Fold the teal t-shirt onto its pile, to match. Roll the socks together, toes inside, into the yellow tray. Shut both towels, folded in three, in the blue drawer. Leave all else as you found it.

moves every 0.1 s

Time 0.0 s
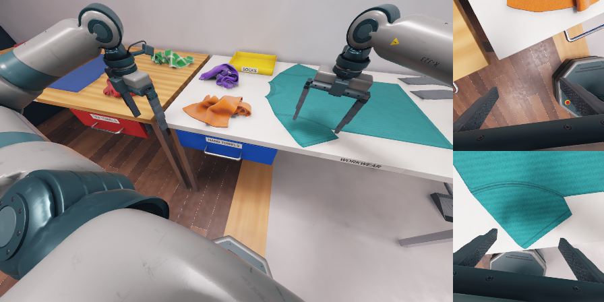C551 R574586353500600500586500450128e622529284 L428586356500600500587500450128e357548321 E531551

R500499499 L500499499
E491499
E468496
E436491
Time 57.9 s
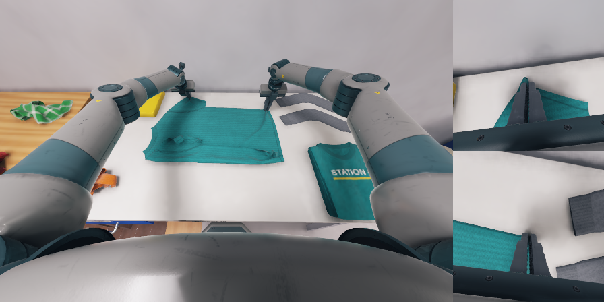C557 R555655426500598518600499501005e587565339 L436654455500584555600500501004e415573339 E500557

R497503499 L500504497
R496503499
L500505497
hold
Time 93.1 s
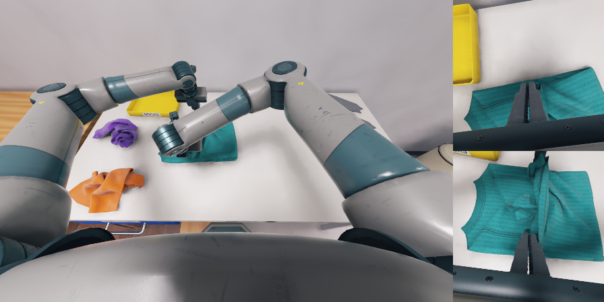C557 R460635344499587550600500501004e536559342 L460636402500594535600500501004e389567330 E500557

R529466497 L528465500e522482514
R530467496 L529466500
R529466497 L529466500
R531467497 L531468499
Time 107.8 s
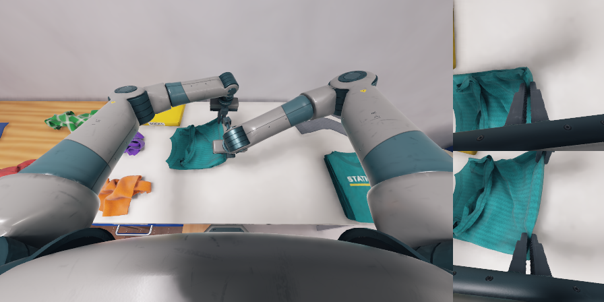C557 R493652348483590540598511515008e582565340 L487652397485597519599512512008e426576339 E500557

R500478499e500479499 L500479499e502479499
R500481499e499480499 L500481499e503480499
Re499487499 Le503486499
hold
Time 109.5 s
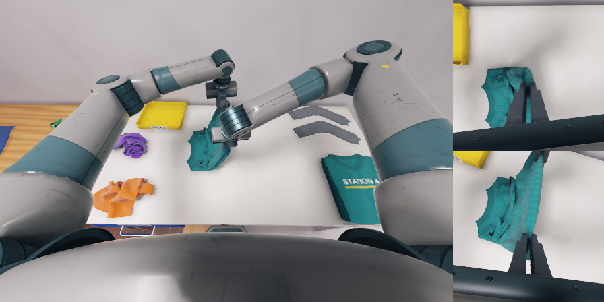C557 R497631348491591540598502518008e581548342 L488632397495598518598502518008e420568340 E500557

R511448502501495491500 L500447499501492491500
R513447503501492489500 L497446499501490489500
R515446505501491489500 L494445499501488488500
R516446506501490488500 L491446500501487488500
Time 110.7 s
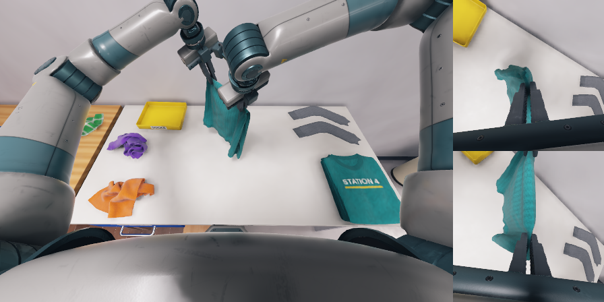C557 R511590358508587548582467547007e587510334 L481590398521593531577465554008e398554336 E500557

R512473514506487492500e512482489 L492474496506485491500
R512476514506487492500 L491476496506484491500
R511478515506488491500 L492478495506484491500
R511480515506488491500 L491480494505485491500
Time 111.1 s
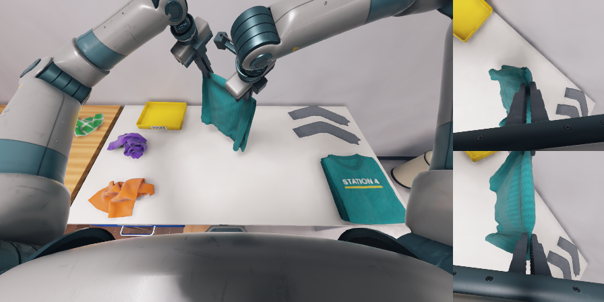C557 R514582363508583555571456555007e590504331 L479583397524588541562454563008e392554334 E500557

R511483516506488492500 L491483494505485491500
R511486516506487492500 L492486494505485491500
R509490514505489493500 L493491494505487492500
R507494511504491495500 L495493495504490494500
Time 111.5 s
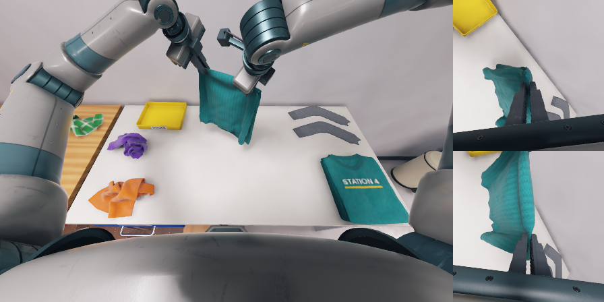C557 R518578369507579561559447561007e594502328 L476579395525583550547445569008e388555331 E500557

R504496506503495497500 L497496496503494496500
hold
R501499500501499499500
L499499498500499500500
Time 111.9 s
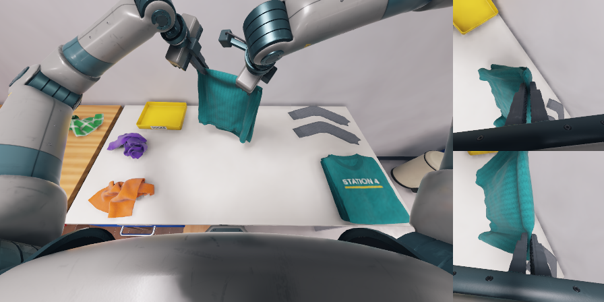C557 R518578370506578563556445562007e595502328 L475579395525581552543442569008e386557330 E500557

hold
hold
hold
L501498499
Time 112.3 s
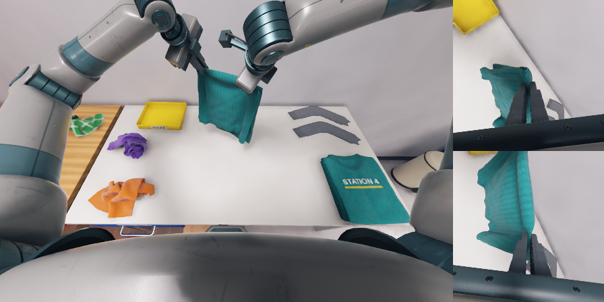C557 R518578370506578563556445562007e595502328 L475579394524582552543443570008e386556330 E500557

R501499498
L501499499
hold
hold
R500499498
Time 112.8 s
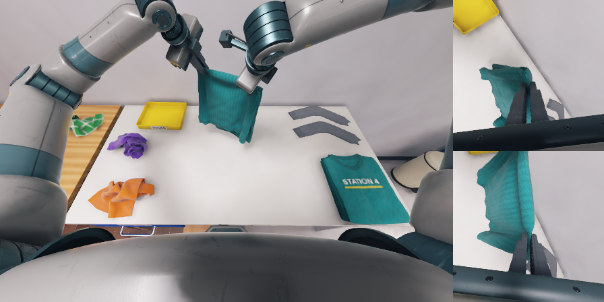C557 R518578370506578563556445562007e596502328 L475579394524582552543443570008e386556330 E500557

hold
hold
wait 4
B498496501
B496490503
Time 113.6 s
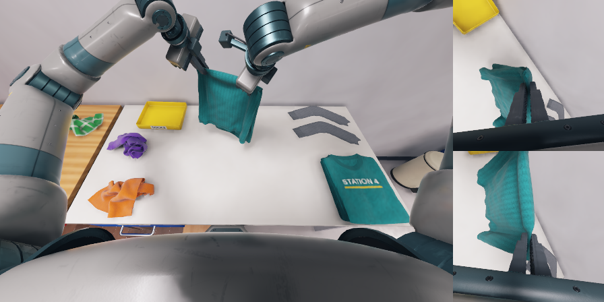C557 R519578370507578563556445562007e596502327 L476579394525582552543443570008e387556330 E500557

B493482505
R504498497 L504497497 B491476506
B488469508
B486463510
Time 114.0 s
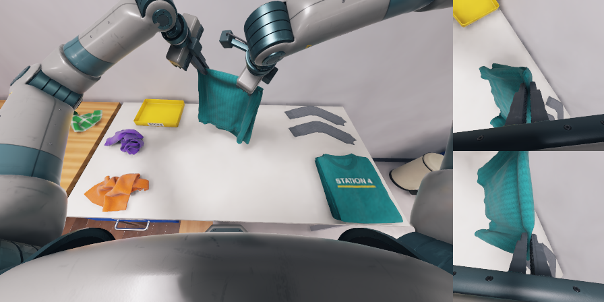C557 R519578370507578563556445562007e595502328 L476579394525582552543443570008e386556332 E500557

B484458512
B482453513
B480448514
B478444515
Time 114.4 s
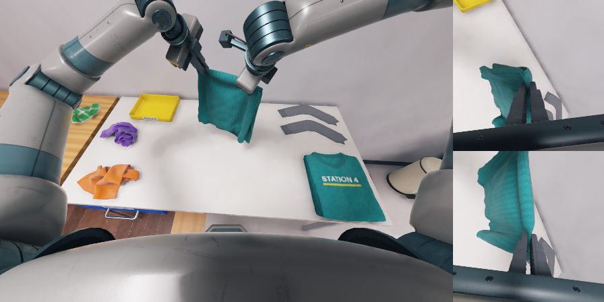C557 R519578370507578563556445562007e594502328 L476579394525582552543443570008e385556332 E500557

B477441515
B476437516
B476435517
B475434518
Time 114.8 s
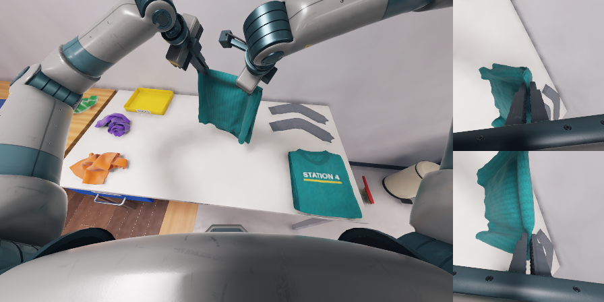C557 R518578370506578563556445562007e593502329 L475578394524582552543442570008e384556333 E500557

B475433518
B475433518
B475434518
B475436517
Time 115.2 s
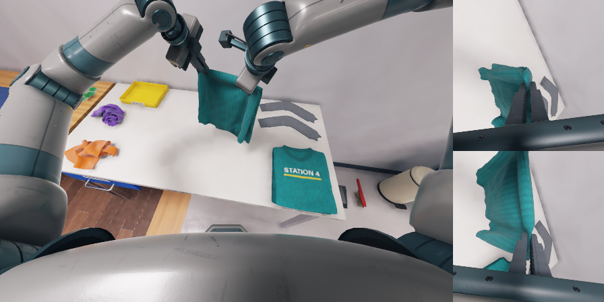C557 R518578370506578563556445562007e592502329 L475579395524582552543443570008e383556333 E500557

B476438517
B478441516
B479444515
B480448514
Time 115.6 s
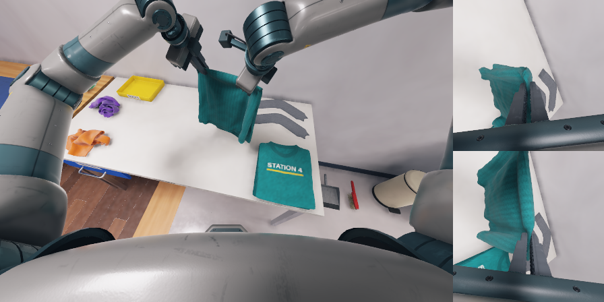C557 R518578370506578563556445562007e593502329 L475578395524582552543443570008e384556332 E500557

B482453513
B484458511
B486463510
B488470508
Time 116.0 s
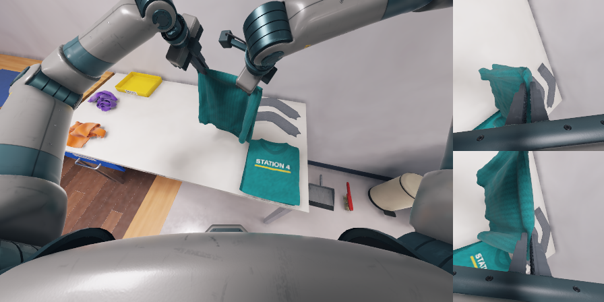C557 R518578370506578563556445562007e593502328 L475578395524582552543443570008e384556332 E500557

B491477506
B493483505
B496489503
B498495501
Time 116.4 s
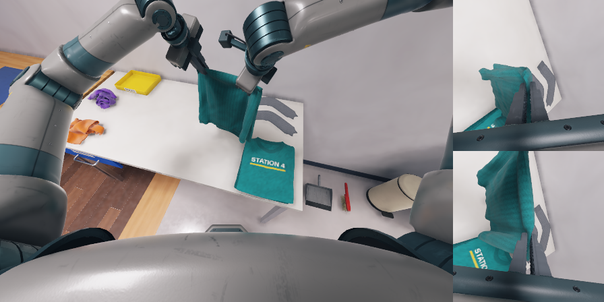C557 R518578370506578563556445562007e595502328 L475578395524582552543443570008e385556331 E500557

B498495502
B496488505
B493477508
B489468511
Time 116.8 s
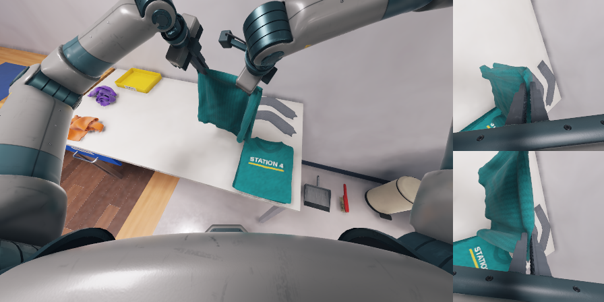C557 R519578370507578563556445562007e596502327 L476579394525582552542442570008e387556331 E500557

B486460514
B484454517
B483448519
B482443521
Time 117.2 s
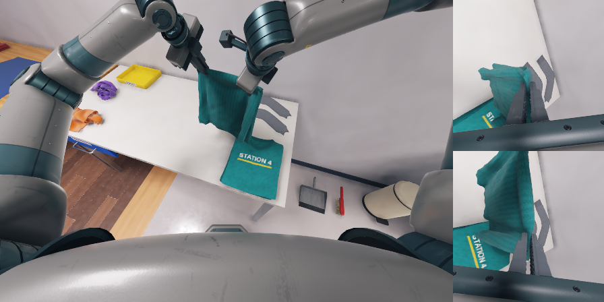C557 R519578370507577563556445562007e594502328 L476578394524582552543442570008e384556333 E500557

B480439523
B479437524
B479435523
B479435523
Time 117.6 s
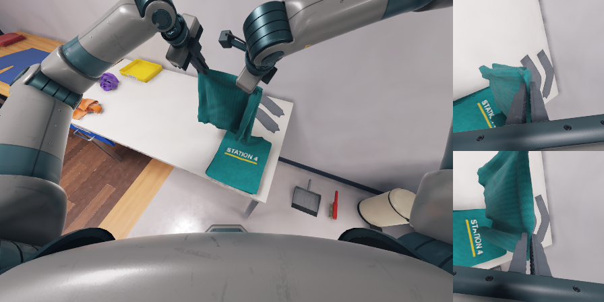C557 R518578370507577563556445562007e593502328 L475578394525582552543442570008e384556333 E500557

B479436523
B479438523
B481442522
B482447520
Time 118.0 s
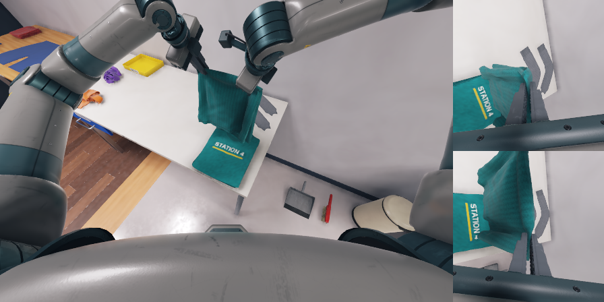C557 R518578370506577563556445562007e593502328 L475578395524582552543443570008e384557333 E500557

B484453517
B486459515
B489467512
B492475509
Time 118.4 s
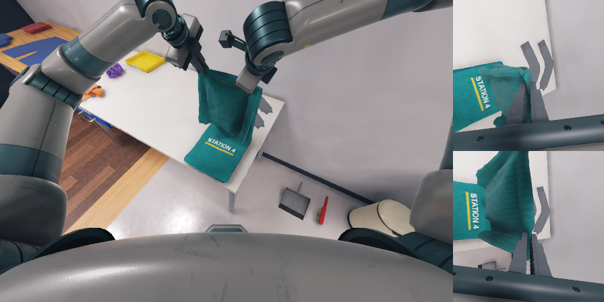C557 R518578370506577563556445562007e593502328 L475578395524582552543443570008e384556332 E500557

B495484506
B497493503
hold
hold
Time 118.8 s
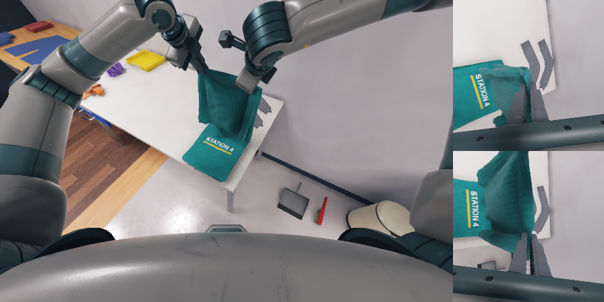C557 R518578370506578563556445562007e595502328 L475579395524582552543443570008e386557330 E500557

hold
hold
hold
hold
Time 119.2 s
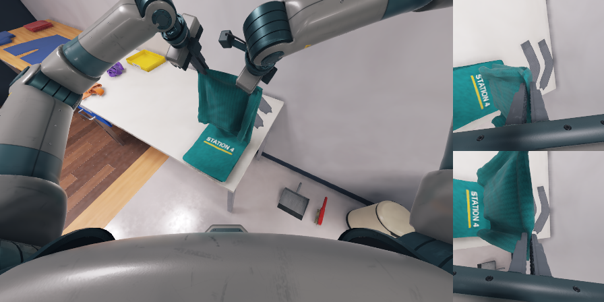C557 R518578370506578563556445562007e595502328 L475578394524582552543443570008e386556330 E500557

hold
hold
hold
hold
